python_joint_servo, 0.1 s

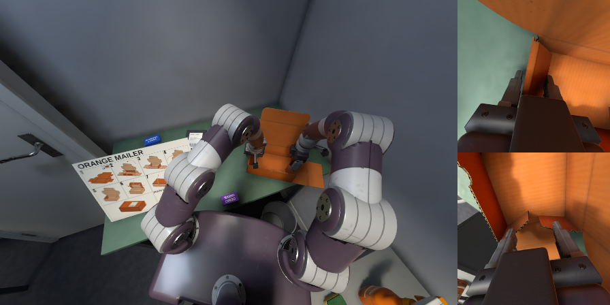R joints 5 25 32 84 0 37 -93, 481 -224 866, 3 -1 -100, 100 -2 3, 70. L joints -29 43 16 89 -36 18 61, 513 -17 820, 33 3 -94, -1 -100 -3, 42. Torso joints 654. Base. Head 12 54. Camera 11 14 1520, 57 12 -81, 20 -98 0
right.servo_j([0.081, 0.433, 0.562, 1.468, -0.006, 0.646, -1.624])
right.gripper.move(0.070)
left.servo_j([-0.509, 0.753, 0.287, 1.554, -0.629, 0.319, 1.068])
left.gripper.move(0.042)
torso.move(0.654)
base.move(0.000, 0.000, 0.000)
head.move(0.202, 0.949)

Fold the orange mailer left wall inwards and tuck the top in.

right.servo_j([0.082, 0.446, 0.569, 1.464, -0.003, 0.628, -1.626])
left.servo_j([-0.532, 0.645, 0.525, 1.448, -1.101, 0.329, 1.549])
left.gripper.move(0.030)
